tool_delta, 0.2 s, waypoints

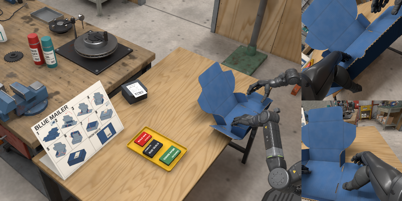R 609 1229 1374, -49 76 -42, -65 0 76, 80, tips 15 -1 125, 21 94 126, 4 94 126, -13 95 121, -28 96 107. L 510 1279 1161, -3 100 3, 62 4 -78, 96, tips 15 8 123, 21 -106 124, 4 -106 125, -13 -107 122, -28 -104 102. Base. Camera 2093, 0 68 74, 100 0 0

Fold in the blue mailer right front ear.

R476480486508508492500t500500500i500500500r500500500l500500500 L499504509495500500499t500500500i500500500m500506503r500500500l500500499 B500500500
